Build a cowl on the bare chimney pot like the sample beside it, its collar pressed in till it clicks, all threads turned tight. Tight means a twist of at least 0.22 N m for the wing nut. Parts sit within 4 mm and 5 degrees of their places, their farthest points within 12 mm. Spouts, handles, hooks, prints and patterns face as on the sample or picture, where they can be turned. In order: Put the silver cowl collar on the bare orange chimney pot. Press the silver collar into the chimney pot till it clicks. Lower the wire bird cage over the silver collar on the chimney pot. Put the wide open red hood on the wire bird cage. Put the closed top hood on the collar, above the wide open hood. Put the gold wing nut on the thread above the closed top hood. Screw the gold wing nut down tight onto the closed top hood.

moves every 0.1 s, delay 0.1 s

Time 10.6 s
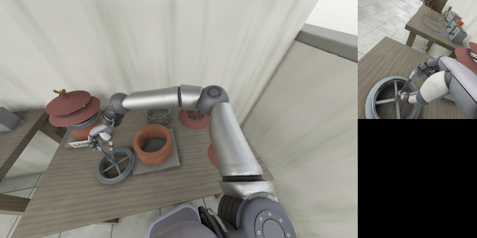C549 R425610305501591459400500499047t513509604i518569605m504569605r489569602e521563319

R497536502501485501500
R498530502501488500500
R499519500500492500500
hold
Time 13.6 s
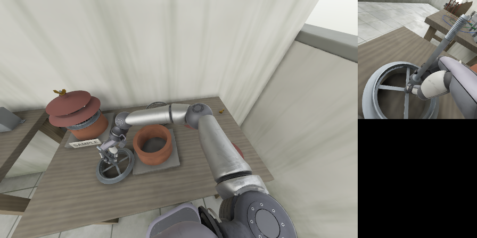C549 R424631303508592460402500481009t513528604i517550605m503549605r489545602e515576319

R499463499t502514495i500491497e502485500
R497451499500502500500t502516494i500490496m501494497
R496443498500506500500t502518493i500489496
R499438500500509500500
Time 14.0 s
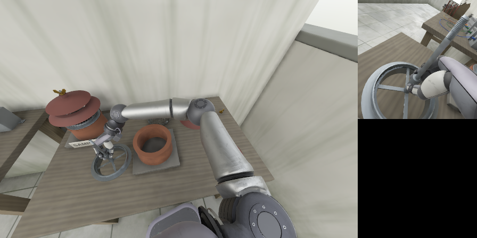C549 R423616303507591460401500483009t513528604i518550605m503550605r489545602e516569318

R506438503500511500500
R520446510500512500500t502517494m500493497
R535458517500512500500e542478500
R547473523500512500500e553488500
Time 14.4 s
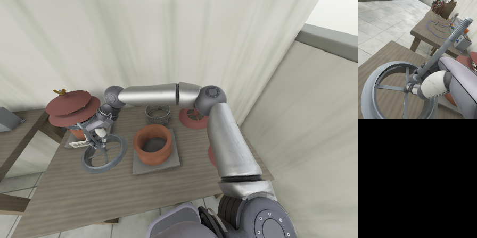C549 R429598306501592460400500497009t513529604i518550605m503550605r489545602e525558318

R554485526500512500500e558496499
R556493527500512500500
R557498526500512500500
R556500525500512499500
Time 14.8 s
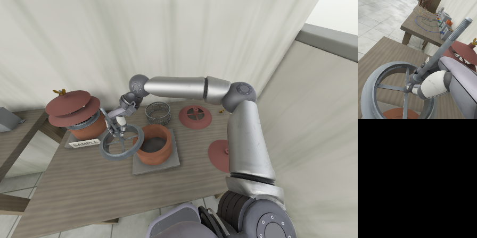C549 R447595315495592460401499511008t513529604i518550605m503550605r489545602e545557317

R553502523500511499500
R546502519500509499500
R537503515500507500500
R526501510500505500500
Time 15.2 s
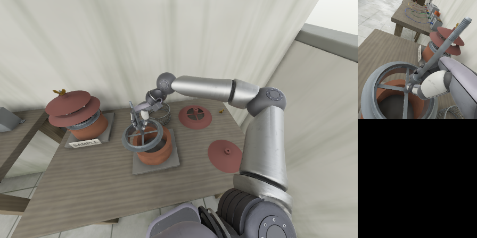C549 R463596323490591461403500523008t513529604i518550605m503549605r489545602e560558312

R514501505
hold
hold
hold
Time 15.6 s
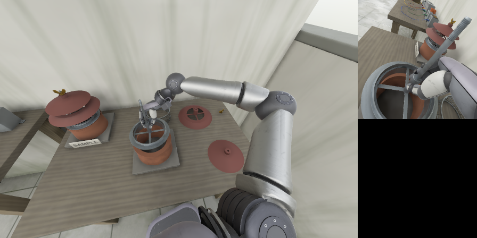C549 R467597324490591461403500525008t513529604i518550605m503549605r489545602e564559311

R500503499501500500500e502507501
R500509499503499501500e503509501
R500516499504499502500e504508500
R500519499504499502500e503507500
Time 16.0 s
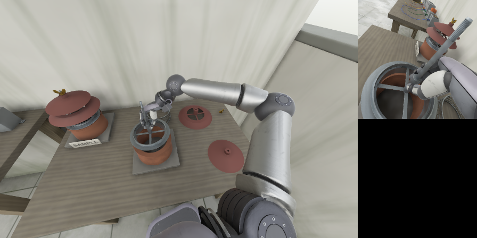C549 R467600324489592463403498525008t513529604i518550605m503549605r489545602e564561311

R500521499
R500522499
R500520499
R500517499
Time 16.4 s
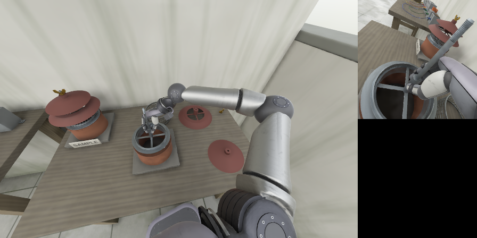C549 R467607325488593465403497524008t513529604i518550605m503549605r489545602e565564311

R500513499
R500510499
R499508499
R500510499
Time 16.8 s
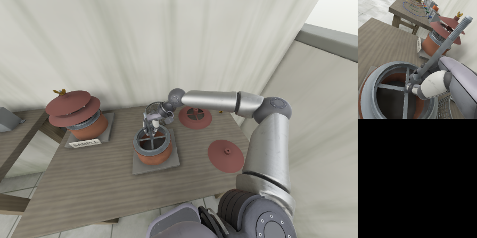C549 R467611325488593465403496524008t514529604i518549605m503549605r489545602e565565312

hold
hold
R500505499t499516494i498488495m501493497
R500501499
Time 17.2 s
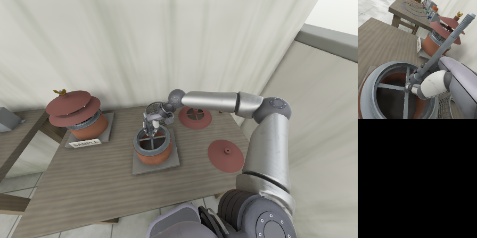C549 R467611325487593465403496524008t515529604i518549605m503549605r489545602e565565312

hold
hold
Ri500489496
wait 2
Rt499508497i500494498m501496498
R499500500t500499500i499500500m500499500
R499493500t500498500i499501500m500501500r500502500
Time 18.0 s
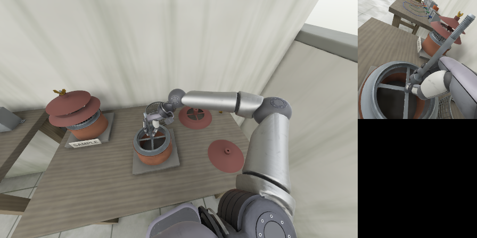C549 R467611325488593465403496524009t514528604i517550605m503549605r489545602e565565312

R499483499500499499500t500498500i499503500m500503500r500503500
R499469499500499498500t500497500i500503500m500504500r500505500
R499460498499499498500t500493500i500508500m500509500r500512500
R499459499499500498500t499485500i501516500m500516500r500521500
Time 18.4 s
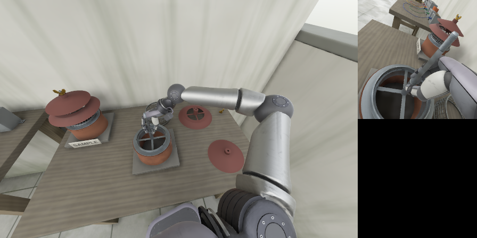C549 R467603325490593465403498523018t514524604i517554605m503554605r489551602e564561311

R499464499500500498500t499484500i501516500m500516500r500519500e498489498
R498476498507500500500r500513500
R497489496515501503500r500506500
R495497495521502505500
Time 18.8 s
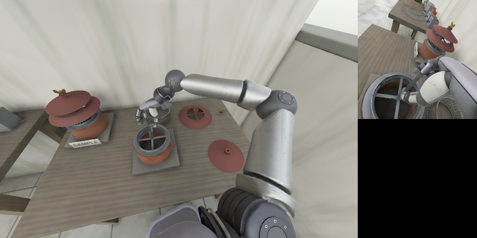C549 R467594324490595471403497524049t513509604i518570605m503570605r489570602e564558310

R495502495523502506500
R494504497524502506500
R494507498522502506500
R495509499516501505500
